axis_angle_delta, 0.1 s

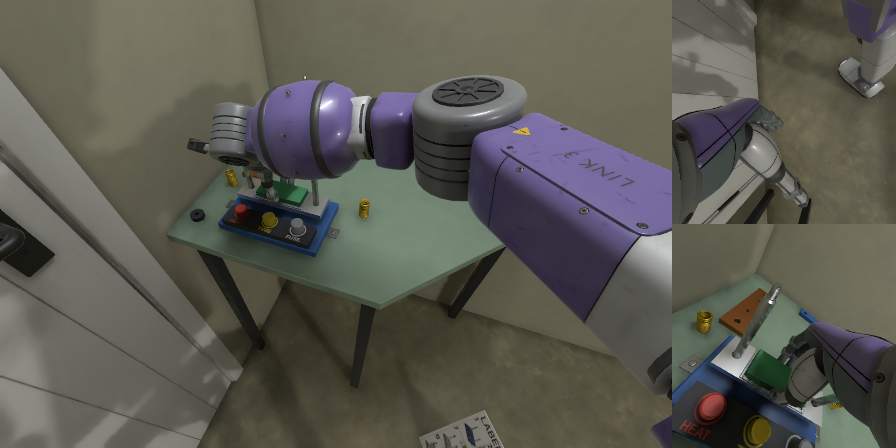R 641 -36 866, 0 -1 -100, 82 -57 0, 39, tips 15 20 124, 24 74 125, 6 74 125, -10 44 56. L -35 331 403, -62 17 -76, -78 -7 62, 96, tips 15 12 123, 21 -106 124, 4 -106 125, -13 -107 122. Base. Head -16 50. Camera 161 -21 1307, 62 -17 -77, -27 -96 0

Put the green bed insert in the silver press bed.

right position: -0.2 -0.1 -0.1; rotation: -0.43 -0.90 0.02 0.3; gripper: 2.4; thumb: 0.1 1.9 -0.4; index: -0.1 -0.7 -0.1; middle: -0.1 -0.9 -0.3; ring: 0.0 0.0 0.0
left position: 0.0 0.0 0.0
base: 0.0 0.0 0.0
